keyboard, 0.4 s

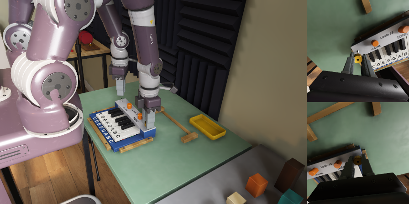R 2 475 660, 1 100 0, 41 0 -91, 24. L -119 444 843, 0 100 -1, -8 -1 -100, 23. Base. Camera 541, 2 50 86, 100 -5 0

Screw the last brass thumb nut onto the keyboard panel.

R> x12 L> d2 f22 w1 x12
